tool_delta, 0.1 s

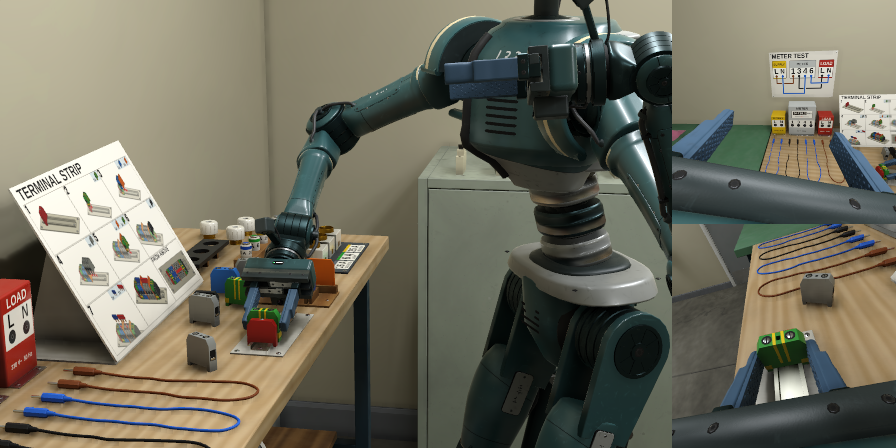R -119 567 1657, -18 46 -87, -98 1 21, 49. L 128 144 1195, -99 7 13, 14 26 96, 110. Base. Camera 602, 0 24 97, 100 2 0

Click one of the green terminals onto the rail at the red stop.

R495500503500500500490 B500500500
